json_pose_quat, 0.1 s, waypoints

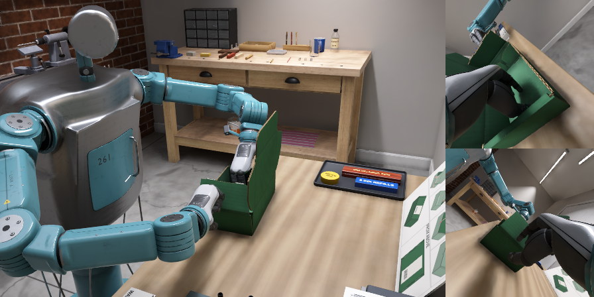R 543 -133 71, 2 65 -76, -9 76 64, 20, tips 15 22 124, 15 70 125, 6 44 74. L 535 61 18, 10 0 -100, -6 100 0, 22, tips 15 -22 125, 15 -72 125, 6 -44 74. Base. Camera 884 -813 563, -39 83 -40, 91 41 -4
{"right": {"position": [0.543, -0.133, 0.071], "rotation": [0.026, -0.040, 0.938, 0.344], "gripper": 0.020, "thumb": [0.015, 0.022, 0.124], "index": [0.015, 0.070, 0.125], "middle": [0.006, 0.044, 0.074]}, "left": {"position": [0.535, 0.061, 0.018], "rotation": [0.049, -0.030, 0.998, 0.000], "gripper": 0.022, "thumb": [0.015, -0.022, 0.125], "index": [0.015, -0.072, 0.125], "middle": [0.006, -0.044, 0.074]}, "base": [0.000, 0.000, 0.000]}

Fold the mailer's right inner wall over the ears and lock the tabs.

{"right": {"position": [0.544, -0.109, 0.073], "rotation": [0.014, -0.035, 0.930, 0.365], "gripper": 0.021, "index": [0.014, 0.072, 0.125], "middle": [0.006, 0.044, 0.075]}, "left": {"position": [0.535, 0.062, 0.001], "rotation": [0.044, -0.031, 0.999, -0.008], "thumb": [0.015, -0.022, 0.124], "index": [0.015, -0.076, 0.126]}, "base": [0.000, 0.000, 0.001]}
